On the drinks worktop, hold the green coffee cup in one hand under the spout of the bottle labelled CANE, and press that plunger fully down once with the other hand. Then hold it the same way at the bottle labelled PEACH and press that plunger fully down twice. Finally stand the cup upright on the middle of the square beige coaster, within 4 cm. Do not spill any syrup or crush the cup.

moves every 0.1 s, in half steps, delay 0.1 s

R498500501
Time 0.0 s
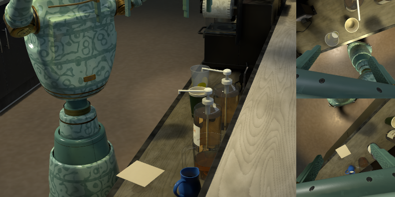C525 R467623676500600499580501560110e396583674 L547637738501600499420500440110e537606805

R500504500 L500504500
R500516500e502518495 L500516500e500510500
R501532497e502534490 L500532500e500522500
R501546497e502544486 L502544499e503534501
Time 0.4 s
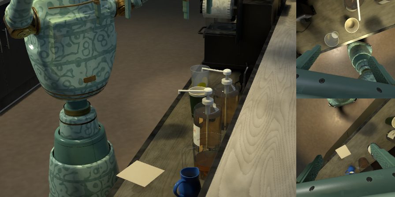C525 R467626676500600499580501560110e396584673 L547640738501600499420500440110e538607805

R502552499e501546482 L501552497e505540502
R500546500e502544484 L500546500e504536500
R498540501501500502500e503542488 L498540501e503532501
R498534501e502538490 L498536501e500528500
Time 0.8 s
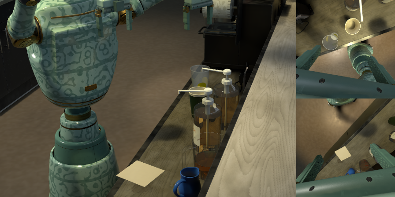C525 R468638675499600499580501560110e397596669 L548651737501600499420500440110e538617806

R498540501e501540487 L498538501501500502500e501528502
R498538501e499538487 L498536501e499526503
R498534501e499538487 L498536501500500500500e497524503
R497536503e501540487 L499536503e495524504
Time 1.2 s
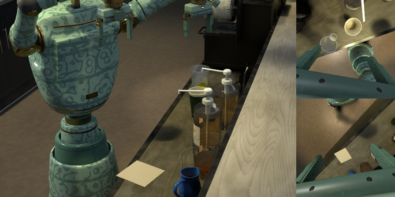C525 R468646675499600499580501560110e397605666 L547660737500600500420500440110e538623807

R497530503e500536489 L499530503e494520505
R497518503499500498500e499528494 L497518503e493514503
R497504503 L497502503499500498500
hold
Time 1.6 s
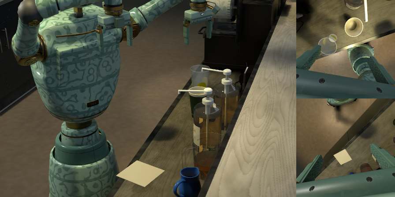C525 R468651676500600499580501560110e397611665 L547664738501600499420500440110e537626807

hold
hold
hold
R511512510504508498500 L506498493497500499460
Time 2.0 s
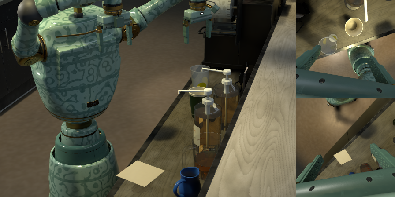C525 R468651676500600499580501560110e397611665 L547664738501600499420500440110e537626808

R525524522508516494500 L511496484494498496460
R537534529513522490500 L519494474492498492460e511512484
R543542533517528488500 L523494468491498491460e515520480
R547544536518530487500 L525494467490498491460e513518481
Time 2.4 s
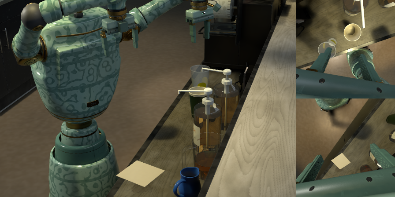C525 R474656681505600506587492548110e400615662 L550663734505600495420501440048e538627806

R548542538518528487500 L523494468488498492467e509512485
R547542536518528487500 L524494470490498491500
R546544534520530487500 L524494470490498491500
R545542532521528488500 L523494468490500491500
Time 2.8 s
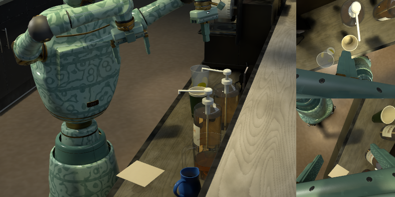C525 R485667689518596519595477523110e407627657 L557662726511598487421501438000e540630801

R545540532521528488500 L522494466487500490500
R545540532521528488500 L523496468487498490500
R543540533521528488500 L523496468490498491500
R542540530521528488500 L523498468490500491500
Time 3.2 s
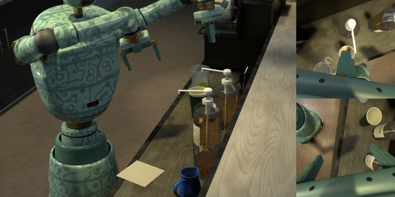C525 R494675696529592528595469502110e410635655 L561661719517596479422500437000e541631799

R543540527521528488500 L523498468487500490500
R542538530521528488500 L523500468488500492500
R541538528522528490500 L521502469488500492500
R540538526524526489500 L520504467490500491500
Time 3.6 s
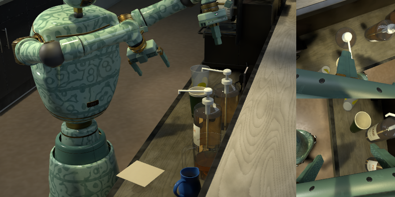C525 R503684702543584534590464476110e414645653 L567661712523593472422500437000e542632795

R539536524522526490500 L521504469490502491500
R537536523523528492500 L516506473489502494500
R537536523523528492500 L513506481491502495500
R536536521523528492500 L507502490
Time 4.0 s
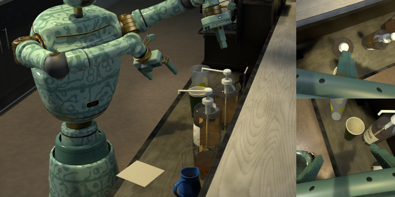C525 R513693708557573538579465449110e418659653 L571662705527589464421499438000e543635792

R533534520523526492500 L501500497497500499500
R533532520524526494500
R532534518524528494500
R532534517524528494500
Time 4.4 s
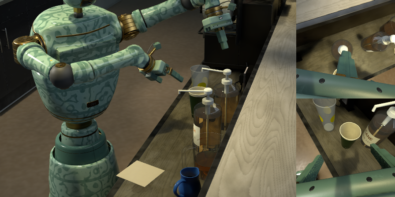C525 R520700712566565538567472432110e420667654 L571662705528589463421499438000e543635793

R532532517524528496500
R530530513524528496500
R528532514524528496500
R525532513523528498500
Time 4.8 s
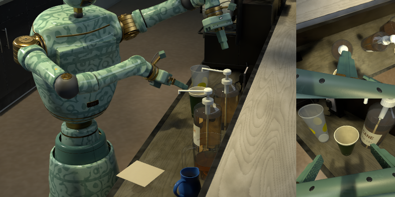C525 R527708716577554534548486414110e423682659 L572662705528589463421499438000e543635793

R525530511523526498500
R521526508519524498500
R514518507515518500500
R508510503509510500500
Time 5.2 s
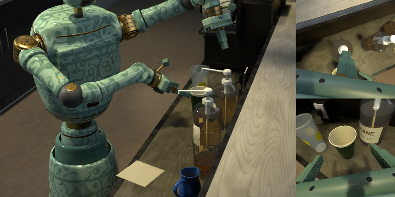C525 R532713718582550528534498406110e424691664 L572662705528589463421499438000e543635793

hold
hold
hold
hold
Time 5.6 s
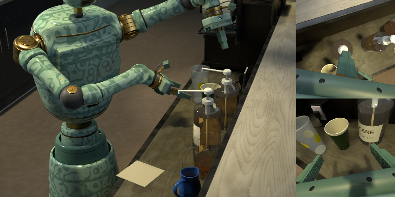C525 R532714718583549527531501405110e425693666 L571662705528589463421499438000e543635793

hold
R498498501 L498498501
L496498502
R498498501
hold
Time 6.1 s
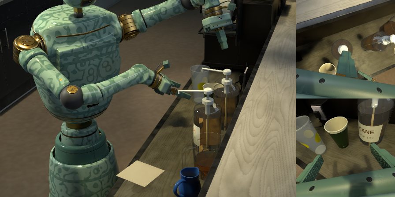C525 R532714718583549527531501405110e425693666 L571662705528589463421499438000e543635793

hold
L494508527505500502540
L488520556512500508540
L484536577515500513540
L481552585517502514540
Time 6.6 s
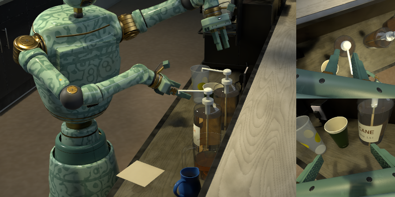C525 R532714718583549528531501405110e424693666 L570665711526591467421500438040e544636797

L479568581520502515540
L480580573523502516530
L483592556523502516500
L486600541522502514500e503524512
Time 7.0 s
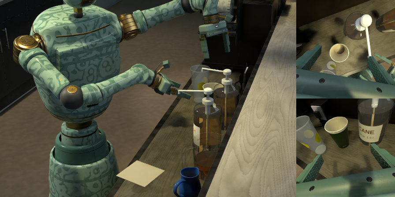C525 R532714718583549528531501405110e424693666 L566679728515597480421500439110e544643807

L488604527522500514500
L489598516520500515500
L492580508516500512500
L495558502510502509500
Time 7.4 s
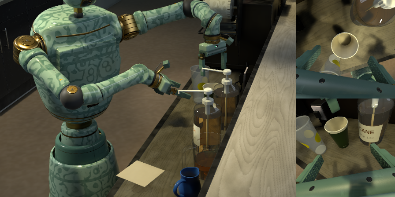C525 R532714718583549527531501405110e425693666 L564701734504600495420500440110e545648807

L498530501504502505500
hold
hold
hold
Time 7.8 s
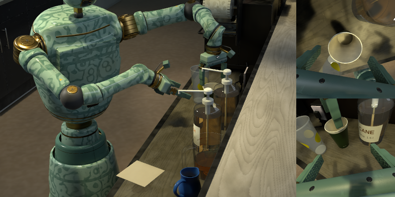C525 R532714718583549527531501405110e425693666 L563709734499600500420500440110e546650804

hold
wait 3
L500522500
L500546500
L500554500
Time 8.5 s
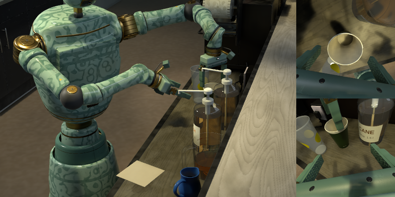C525 R532714718583549527531501405110e425693666 L563713734500600500420500440110e546651804

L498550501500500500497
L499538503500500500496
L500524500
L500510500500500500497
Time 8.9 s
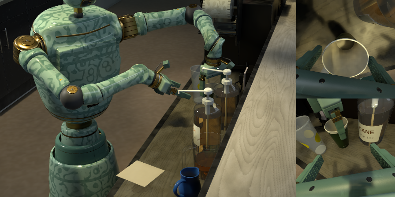C525 R532714718583549527531501405110e425693666 L564723734499600500420500440106e547655803

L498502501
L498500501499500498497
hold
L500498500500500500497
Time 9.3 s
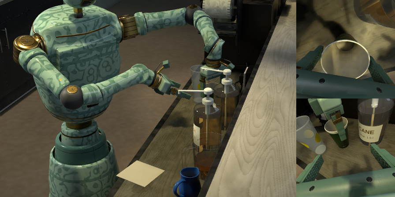C525 R532714718583549527531501405110e425693666 L564724734500600500420500440100e547655803

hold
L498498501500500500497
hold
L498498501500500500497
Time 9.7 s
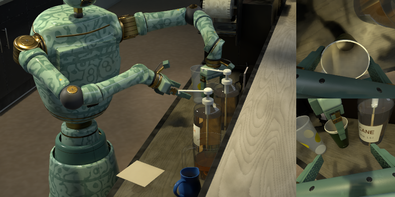C525 R532714718583549527531501405110e425693666 L564724734500600500420500440094e547655803

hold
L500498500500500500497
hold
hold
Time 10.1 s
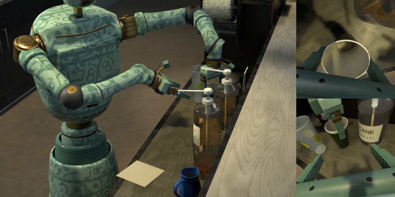C525 R532714718583549527531501405110e425693666 L564723734500600500420500440088e547655803

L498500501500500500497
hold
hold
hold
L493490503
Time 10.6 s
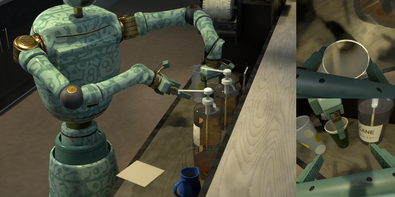C525 R532714718583549527531501405110e425693666 L564723734500600500420500440085e547655803

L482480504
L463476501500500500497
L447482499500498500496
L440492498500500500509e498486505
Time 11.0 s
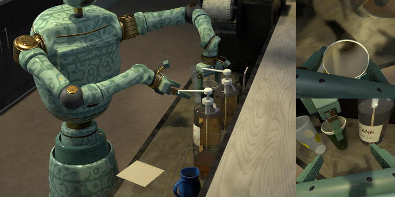C525 R532714718583549528531501405110e425693666 L558720734500600500420500440083e547654804

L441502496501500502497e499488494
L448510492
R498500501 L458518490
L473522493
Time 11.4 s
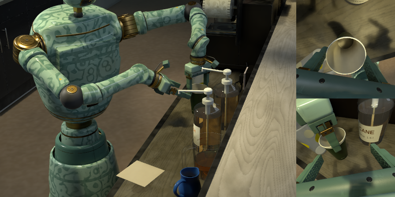C525 R532714718583549527531500405110e424693666 L546721732500600500420500440081e547652803

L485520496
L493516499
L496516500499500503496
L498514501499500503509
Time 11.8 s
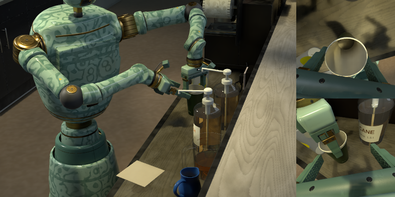C525 R532714718583549527531500405110e424693666 L544722732501600500420501440080e547652802

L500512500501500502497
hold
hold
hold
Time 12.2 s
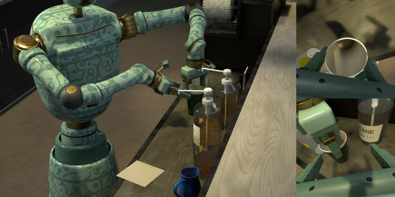C525 R532714718583549527531501405110e424693666 L544723731500600501420500440078e547653801

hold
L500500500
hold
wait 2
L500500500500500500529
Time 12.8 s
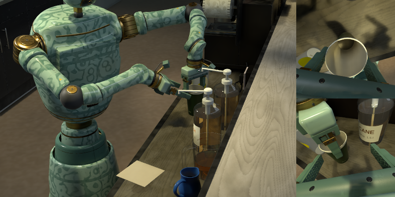C525 R532714718583549527531501405110e424693666 L544723731500600501420500440077e547653801

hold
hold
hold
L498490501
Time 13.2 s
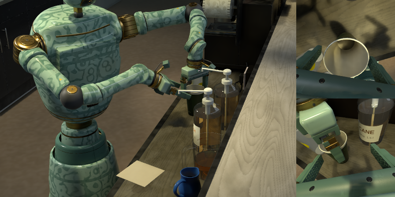C525 R532714718583549527531501405110e424693666 L544723731500600501420500440106e547653801

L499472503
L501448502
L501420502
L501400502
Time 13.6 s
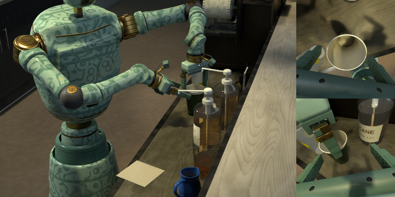C525 R532714718583549528531501405110e424693666 L544714732500600500420500440106e547651803

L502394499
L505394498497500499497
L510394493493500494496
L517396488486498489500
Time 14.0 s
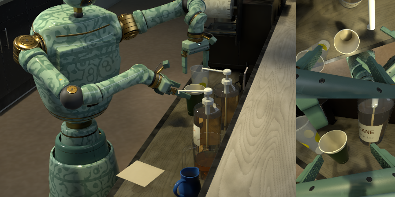C525 R532714718583549528531501405110e424693666 L545692731501600498420500440102e545643804

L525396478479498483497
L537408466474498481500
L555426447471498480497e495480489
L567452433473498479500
